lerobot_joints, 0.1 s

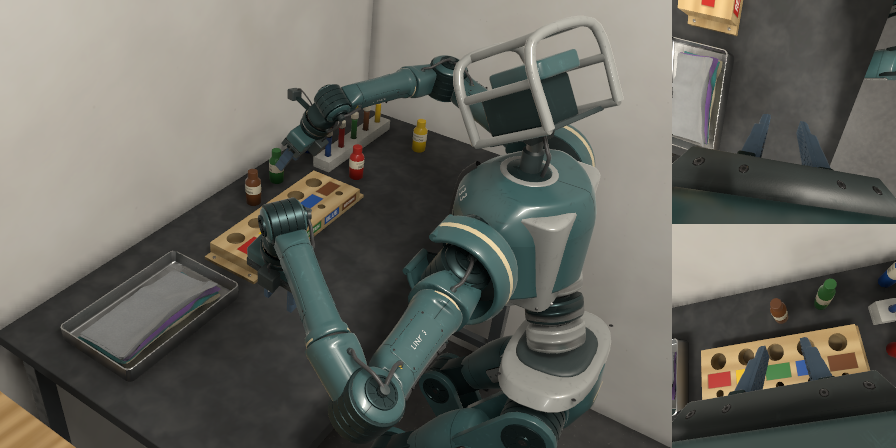R joints 104 19 -94 88 -108 80 71, 580 -41 156, 54 -1 -84, 0 -100 1, 45. L joints 114 97 -85 127 -70 99 -56, 307 361 171, 18 -20 -96, -98 1 -18, 38. Torso joints 295. Base. Camera -274 1147 1031, 42 -69 -58, -84 -54 4
{"right_j1.pos": 103.8, "right_j2.pos": 19.0, "right_j3.pos": -93.9, "right_j4.pos": 88.0, "right_j5.pos": -107.9, "right_j6.pos": 80.2, "right_j7.pos": 71.0, "right_grip.pos": 41, "left_j1.pos": 113.9, "left_j2.pos": 96.7, "left_j3.pos": -85.4, "left_j4.pos": 127.3, "left_j5.pos": -70.1, "left_j6.pos": 99.0, "left_j7.pos": -56.3, "left_grip.pos": 35, "t1.pos": 294.9, "forward.pos": 0.0, "left.pos": 0.0, "turn_left.pos": 0.0}

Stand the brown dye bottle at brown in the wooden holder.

{"right_j1.pos": 101.7, "right_j2.pos": 16.3, "right_j3.pos": -94.6, "right_j4.pos": 80.5, "right_j5.pos": -108.8, "right_j6.pos": 77.6, "right_j7.pos": 67.4, "right_grip.pos": 41, "left_j1.pos": 113.9, "left_j2.pos": 96.6, "left_j3.pos": -85.4, "left_j4.pos": 127.3, "left_j5.pos": -70.1, "left_j6.pos": 99.0, "left_j7.pos": -56.2, "left_grip.pos": 35, "t1.pos": 294.9, "forward.pos": -0.1, "left.pos": 0.1, "turn_left.pos": 0.0}
